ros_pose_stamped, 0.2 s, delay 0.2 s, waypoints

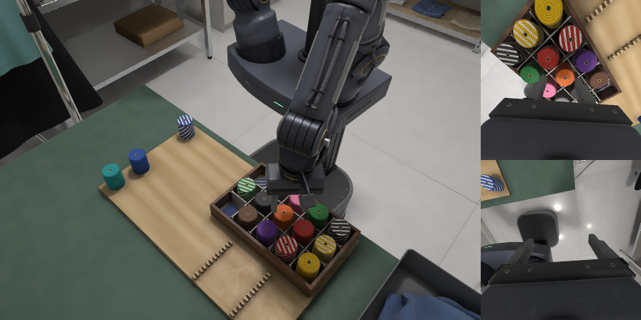R 281 -300 261, 0 0 -100, 0 -100 0, 110. L 436 343 108, 0 0 -100, 76 -65 0, 57. Base. Camera 806 611 780, -43 -49 -76, -75 66 -1
right_pose: {position: {x: 0.2810, y: -0.3004, z: 0.2610}, orientation: {x: 1.000, y: 0.000, z: -0.001, w: 0.000}}
right_gripper: {position: 0.1100}
left_pose: {position: {x: 0.4362, y: 0.3431, z: 0.1076}, orientation: {x: 0.908, y: 0.419, z: 0.000, w: 0.002}}
left_gripper: {position: 0.0566}
base: {forward: 0.0000, left: 0.0000, turn_left: 0.000}

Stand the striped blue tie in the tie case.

right_pose: {position: {x: 0.2812, y: -0.3012, z: 0.2608}, orientation: {x: 1.000, y: 0.000, z: -0.001, w: 0.000}}
left_pose: {position: {x: 0.4329, y: 0.1950, z: 0.1097}, orientation: {x: 0.909, y: 0.417, z: 0.000, w: -0.002}}
base: {forward: -0.0006, left: 0.0002, turn_left: 0.000}
